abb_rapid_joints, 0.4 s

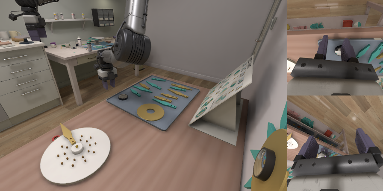R joints 72 22 -93 83 -105 78 -117, 553 -81 319, 0 0 -100, 0 -100 0, 94. L joints 11 29 -77 103 18 -77 12, 206 96 69, 0 0 -100, -88 -47 0, 34. Torso joints 701. Base. Camera 188 863 451, -21 -83 -52, -97 23 2
T_ROB_R: MoveAbsJ [72.1,22.3,-93.4,82.8,-105.4,78.1,-117.4], vmax, fine, tool0;
T_ROB_R: g_MoveTo 94.0;
T_ROB_L: MoveAbsJ [11.1,29.4,-77.2,102.7,17.6,-76.7,12.2], vmax, fine, tool0;
T_ROB_L: g_MoveTo 34.5;
Set_torso [701.3];
Set_base [0.0,0.0,0.0];

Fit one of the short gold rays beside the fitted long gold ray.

T_ROB_R: MoveAbsJ [72.1,22.4,-93.4,82.9,-105.5,78.1,-117.4], vmax, fine, tool0;
T_ROB_L: MoveAbsJ [1.1,24.0,-84.8,104.3,3.3,-80.5,21.5], vmax, fine, tool0;
Set_base [0.0,-0.1,0.0];
